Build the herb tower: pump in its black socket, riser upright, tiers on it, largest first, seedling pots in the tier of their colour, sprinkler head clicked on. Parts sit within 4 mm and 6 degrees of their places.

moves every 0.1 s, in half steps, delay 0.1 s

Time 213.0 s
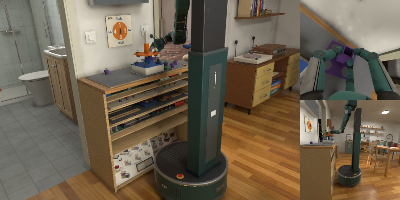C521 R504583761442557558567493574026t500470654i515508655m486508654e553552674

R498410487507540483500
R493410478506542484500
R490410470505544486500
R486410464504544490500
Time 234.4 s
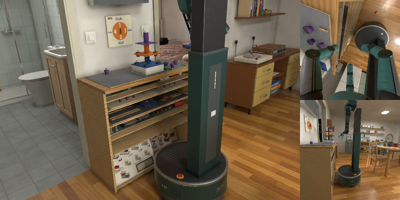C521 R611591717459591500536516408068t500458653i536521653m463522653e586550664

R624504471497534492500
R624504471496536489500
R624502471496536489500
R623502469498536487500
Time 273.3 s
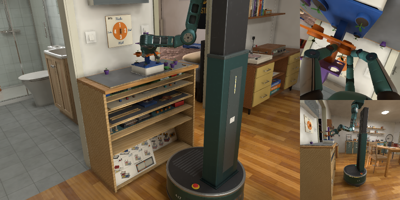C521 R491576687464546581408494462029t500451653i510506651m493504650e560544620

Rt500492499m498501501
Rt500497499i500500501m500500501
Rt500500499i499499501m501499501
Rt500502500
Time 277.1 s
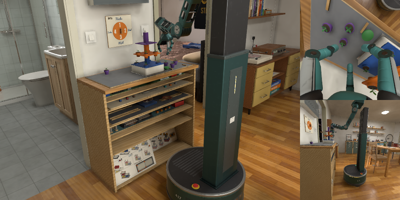C521 R533583736497599514427507432068t500457653i537521653m463521652e553530660

R499496550480480493500
R500496537486484495500
R500498518
hold
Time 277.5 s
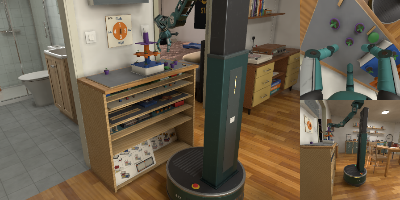C521 R533582745501600500438500422068t500457653i537521653m463521652e550519672

R501502498500500500500
hold
hold
hold
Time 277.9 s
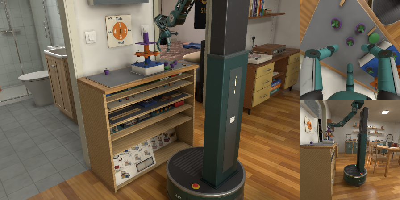C521 R533582746501600500438500422068t500457653i537521653m463521652e550519672

R500510500e501512498
R500526500e501528498
R498542499e501542498
R500548500e500546500
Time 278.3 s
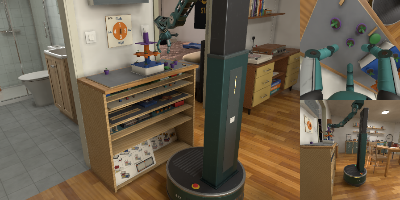C521 R533586746501600500438500422068t500457653i537521653m463521652e550522672

R500548500e500546500
R500538500e501542498
R500520500e501526498
hold
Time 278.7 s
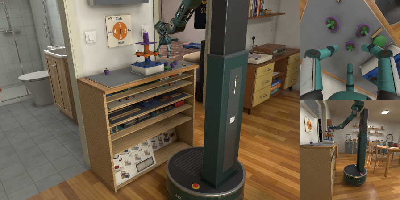C521 R533595746501600500438500422068t500457653i537521653m463521652e550532672

hold
hold
hold
hold
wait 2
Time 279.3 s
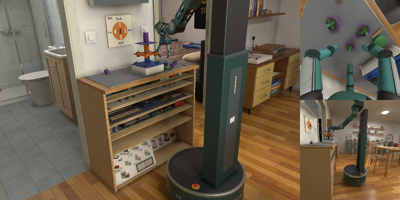C521 R533595746501600500438500422068t500457653i537521653m463521652e550532672

R498518499t500505500i495497500m504497500
R498538499500500503500
R498546499t500506500
R500542500t500506500i495497500m504497500
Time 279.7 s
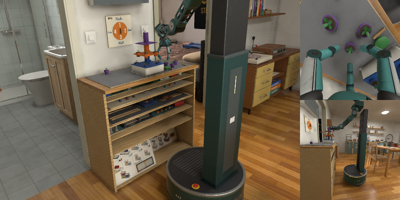C521 R533601745499600500438499422059t500462653i532519653m467519653e550531673

R500536500t500506500i495497500m504497500
R500528500t500506500i495497500m504497500
R500520500t500506500i495497500m504497500
R500512500t500506500i495497500m504497500
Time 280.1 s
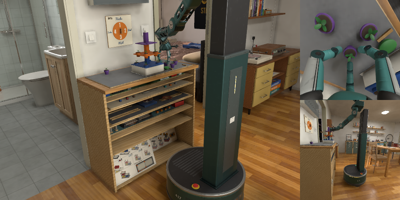C521 R533607745499600500438499422046t500470653i527516653m471517652e549529675

Rt500506500i495497500m504497500
Rt500506500i495497500m504497500
Rt500506500i495497500m504497500
Rt500500499i499499499m504497500
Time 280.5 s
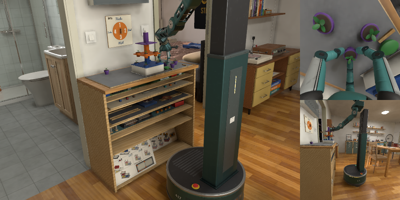C521 R533608745499600500438499422036t500476653i523513653m476514653e549529675

Rt500503499i496498498m502499499
Rt500506497i492495496m506496497
Rt500508497i490494496m508496496
hold
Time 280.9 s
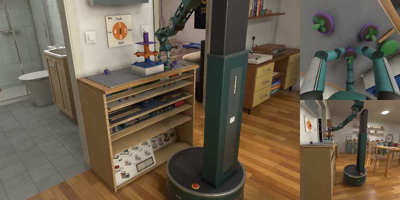C521 R533608745499600500438499422034t500476652i522513653m477513652e549529675

R500498500
R500490500
R500480500
R498470499
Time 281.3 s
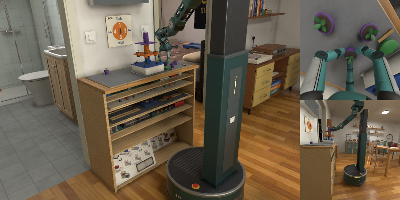C521 R533606745499600500438500422034t500477652i522513653m477513652e549530674

R497464497
R491450495500498500500
R482434490498496499500
R468418479498492496500
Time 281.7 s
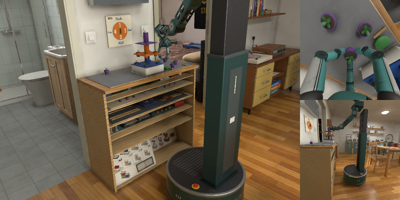C521 R532598745499600500438500421034t500477652i522513653m477513652e550532672

R453406472498488496500t500508497i490494496m508495497
R444400467498486496500t500509497i489493495m509495496
R442398463498486496500i488492495m511494496
R444398461498486496500
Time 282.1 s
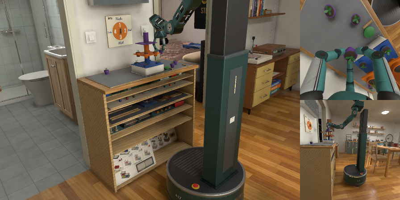C521 R521576738503600500446501416033t500477652i522513653m477513652e544533668

R444398461500486497500i488492495
R443402455500486500500i488492495
R442404451500486500500
R441410448499484502500
